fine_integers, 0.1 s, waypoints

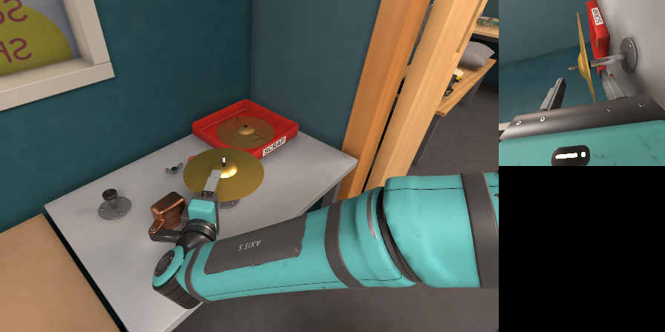R 611 -174 109, 30 -96 0, 0 0 -100, 64. Camera 329 241 587, 33 -69 -64, -89 -45 2
61085,-17368,10854,-3123,20590,-20617,6394

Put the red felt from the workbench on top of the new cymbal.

60391,-15008,10886,-3185,20490,-20607,6394
